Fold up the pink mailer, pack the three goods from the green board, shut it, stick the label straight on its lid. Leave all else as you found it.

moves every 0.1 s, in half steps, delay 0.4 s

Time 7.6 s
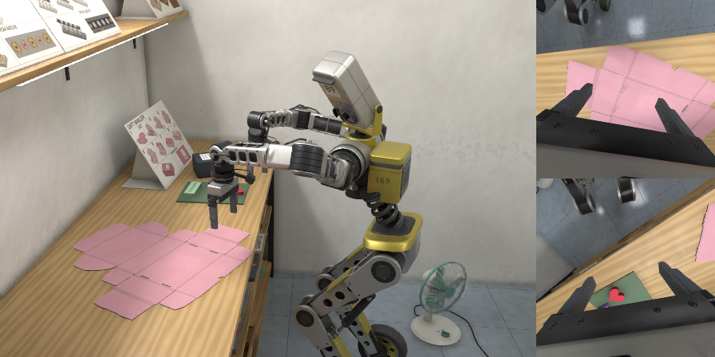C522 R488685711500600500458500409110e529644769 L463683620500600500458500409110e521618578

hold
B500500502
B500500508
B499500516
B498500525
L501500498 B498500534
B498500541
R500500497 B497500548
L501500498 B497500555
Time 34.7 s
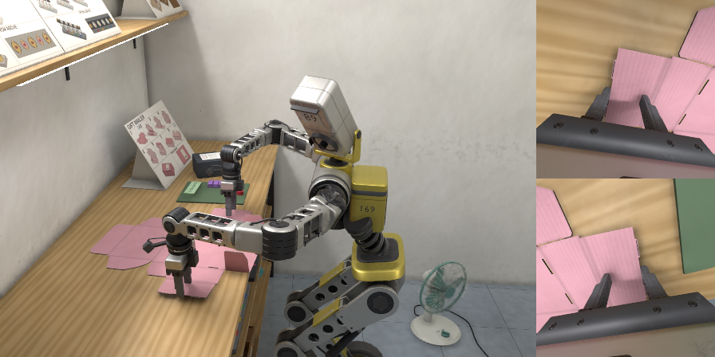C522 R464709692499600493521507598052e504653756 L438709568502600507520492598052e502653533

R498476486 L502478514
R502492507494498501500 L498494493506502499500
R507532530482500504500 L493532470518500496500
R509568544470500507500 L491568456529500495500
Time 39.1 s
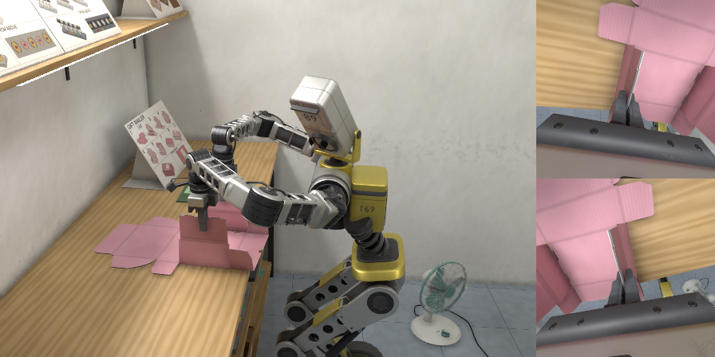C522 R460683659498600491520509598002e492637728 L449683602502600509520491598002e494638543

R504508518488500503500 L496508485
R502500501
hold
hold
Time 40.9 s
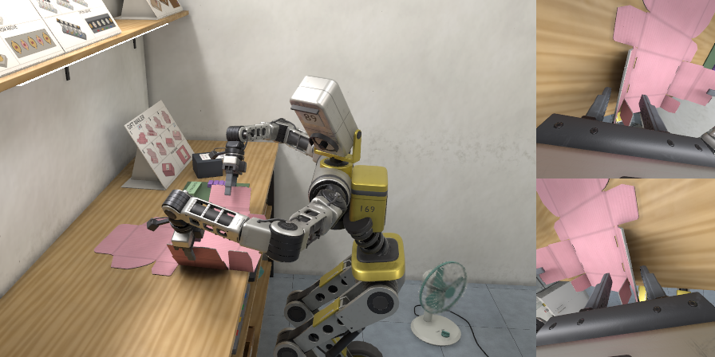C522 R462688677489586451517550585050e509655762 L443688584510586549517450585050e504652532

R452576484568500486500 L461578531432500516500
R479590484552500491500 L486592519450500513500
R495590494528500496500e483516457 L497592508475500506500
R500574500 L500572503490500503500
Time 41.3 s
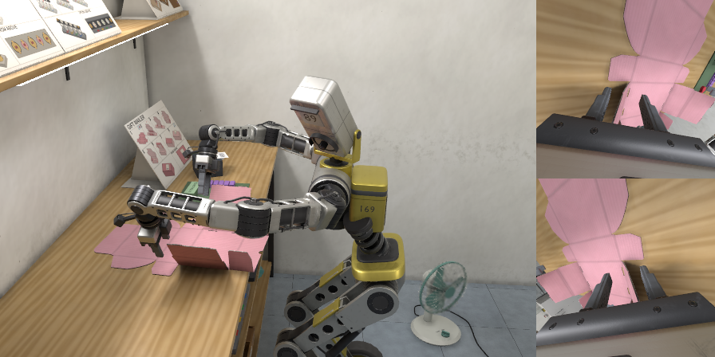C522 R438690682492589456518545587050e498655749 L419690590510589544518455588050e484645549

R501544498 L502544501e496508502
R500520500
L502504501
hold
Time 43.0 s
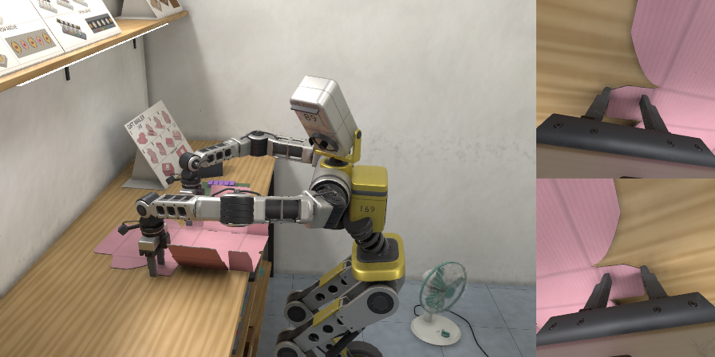C522 R430713677499600492520508598051e487656726 L414713597502600507520492598052e476645560

R499468484 L502468517
R501480498 L500480503
R504500515492500501500 L496500485508500499500
R505526526479500504500 L493524472522500494500
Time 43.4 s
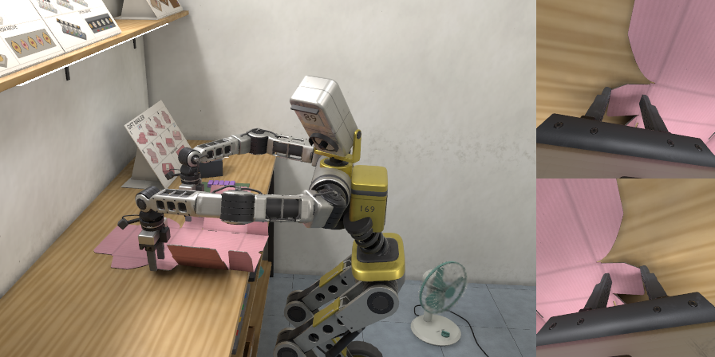C522 R430707676499600493520508598051e487653725 L414707598502600508519492598052e477643560

R505540524471500505500 L495540476530500493500
R502536511472500507500 L498536489526500495500
R499522494481500506500 L502522504520500497500
R496512485489500502500 L502512514511500498500
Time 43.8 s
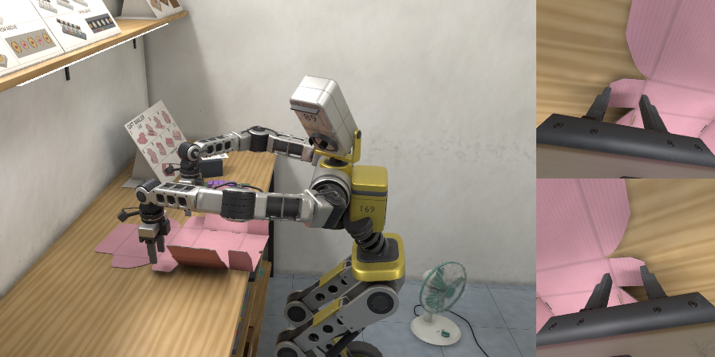C522 R430704676498599488520512597050e488654730 L414704598502599512520488597050e477644558

R496496482489500502500 L504498518511500498500
R496472482479500504500 L504472518521500496500
R496454482472500507500 L504454521528500493500
R496448472471500505500 L505448529528500493500
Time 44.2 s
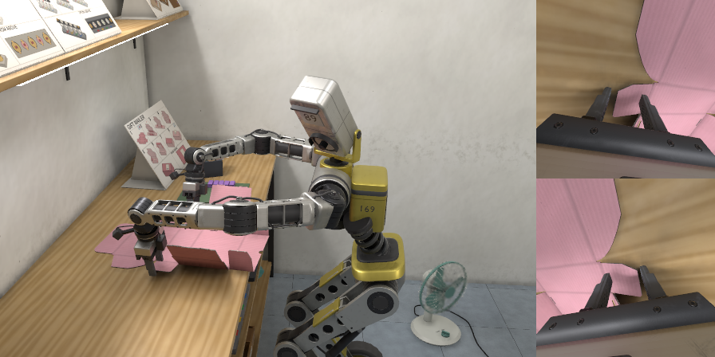C522 R430711678494596471519529594050e491660737 L414711596506596529519470594050e478650555

R497462475476500505500 L506462525522500494500
R497486490485500504500 L501486508517500498500
R500502503492500501500 L500502497511500498500
R500504503494500501500
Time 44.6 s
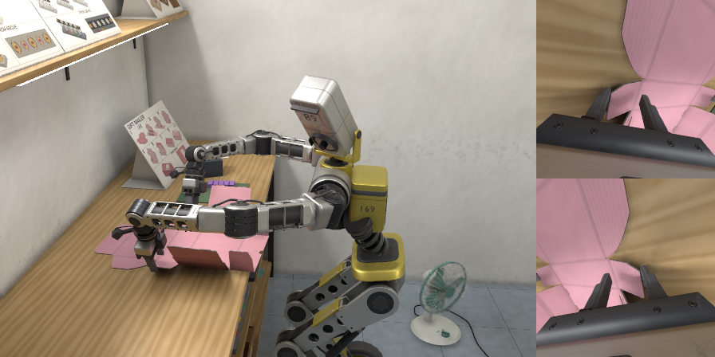C522 R430704674491590458518543588050e492661740 L415704600509590543518456588051e478651554

hold
L500500500
hold
R498492489500500500476 L503494510500500500476
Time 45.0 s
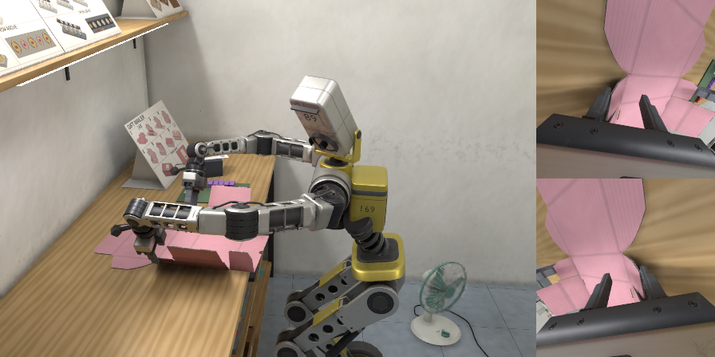C522 R429701672490585449517552584050e493662742 L415702602510585552517447583050e479652554

R494476465 L510476533
R490472440500498500500 L515472556e498476509
R487490428 L515488569
R484514428 L514512571
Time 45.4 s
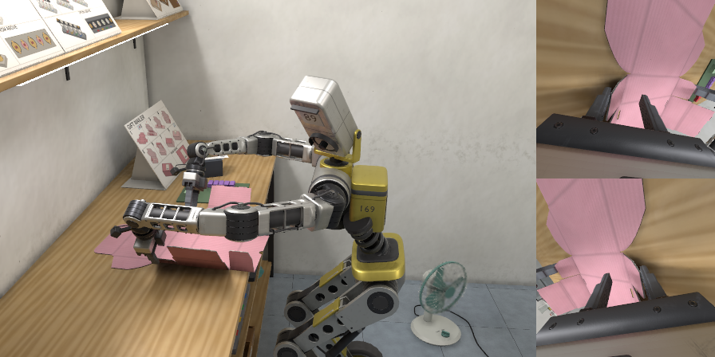C522 R429701672489585448517553583039e493662742 L415701602511585552516447583031e479652553

R485534431 L514534568
R488540443 L512542554
R492538464 L506538535
R499514494503500500500 L501514508
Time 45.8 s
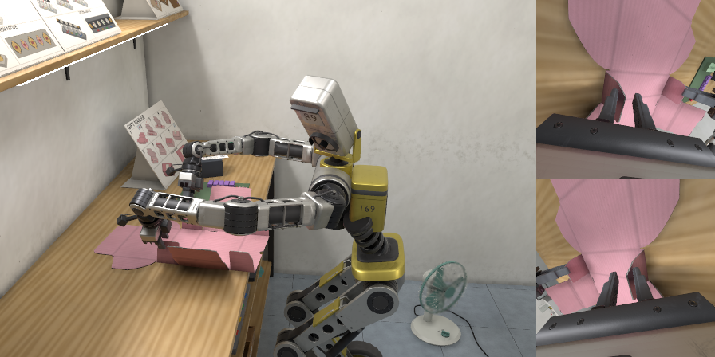C522 R427699658490585448516553583026e488660731 L418699616510585552517447583027e478649556

R505472526506500499500 L496478482497500500500
R510448550518500496500 L491452458488500503500
R512456564538500493500 L489450444472500507500
R513482560550500487500 L489470442460500507500
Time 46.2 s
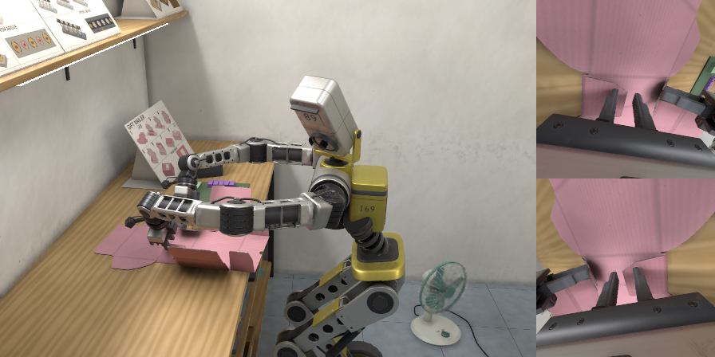C522 R425705650490585449516552584026e486663724 L420706623511585552517447583026e476651558

R513508545546498479500 L490494447450500507500
R512528527535496474500 L492512461450502497500
R510538513520494470500 L498526476460506480500
R510534503508496476500 L503528490475506476500
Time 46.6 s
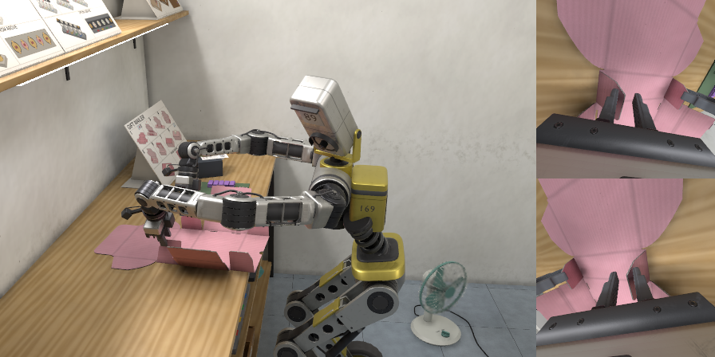C522 R427697662495595470518531593026e487653723 L418697613507593536518463591026e477644558

R506520499 L502518497489502484500
R503504500502500497500
R500500500
R498500499500500500500
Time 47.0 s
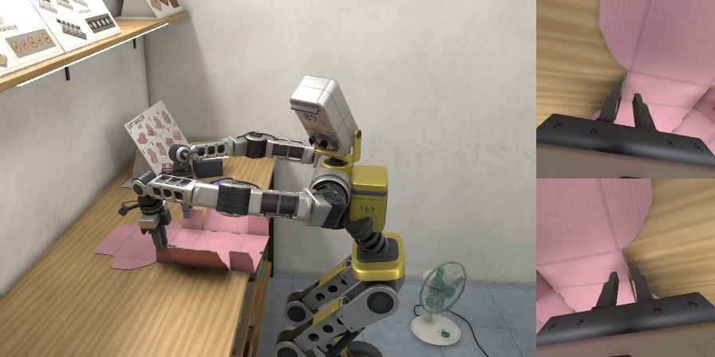C522 R430704665514598486519511598026e485654709 L417701607517598508519489597026e472642570

R499500502
R500500500500500500474 L502500501500500500488
hold
L500500500
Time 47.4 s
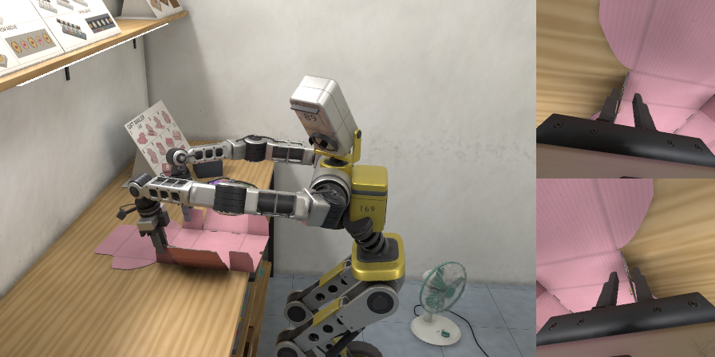C522 R430704665516598487519510598026e485655707 L417701607520598507519490598026e471643571

hold
R501498498509500502500 L502498504489500504500
R502496491525500504500 L507498510470500510500e498470529
R505492484537502511500 L515494514456498515500
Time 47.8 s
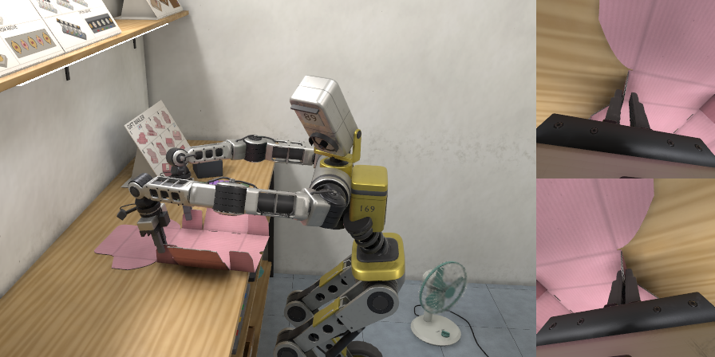C522 R430704665516598487519510598002e485655707 L418701607520598507519490598014e471643571

R509486482542504524500 L522492511460494517500
R512482487538504536500 L526492505473492519500
R516484492528504546500 L528494499487490518500e515482476
R519486494520502550500 L531496496497488518500e517496458
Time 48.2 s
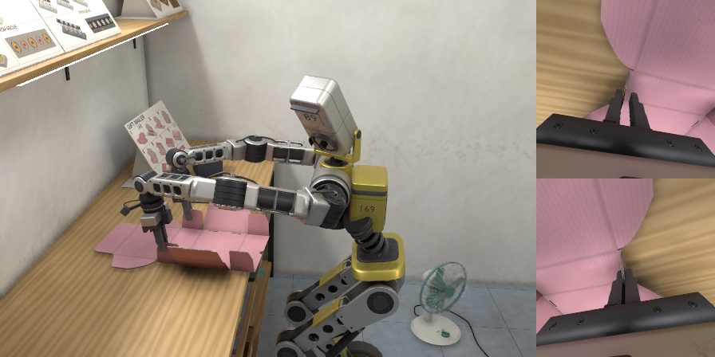C522 R430704664512599502520496598002e485653700 L419701609514598489519509598014e471638576

R525488494515500556500 L530500493504490518500
R528492493513500560500 L530504493510492517500
R529496495510498560500 L530506490512494517500
R529502495506494555500 L527508491515498516500
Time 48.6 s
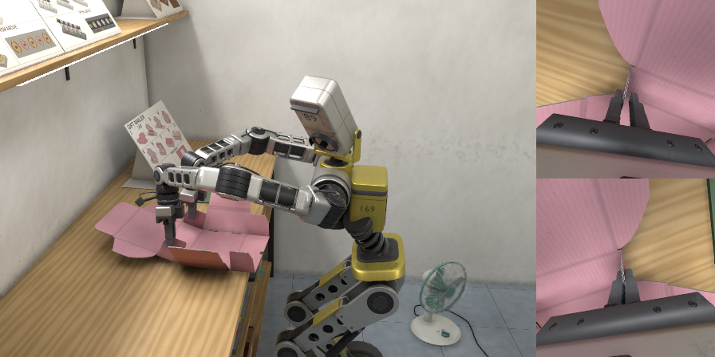C522 R434700662482596524527481594002e487643706 L425700609502597476509523597014e474634572

R526510495503496532500 L519506492514504521500
R524522495502498511500 L514504495512506524500
R532532494 L514508495510502523500e529518452
R544542491 L516514495511500526500e527530451
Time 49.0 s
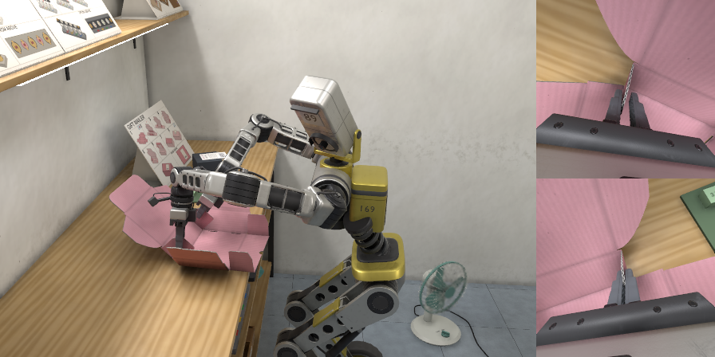C522 R439699660444577529532488594002e490634710 L431701607489598484502516599014e481633560

R550552490 L518516493511498536500e534536445
R544552491 L518514496510500543500e537530451
R531542496 L511508498508500529500
hold
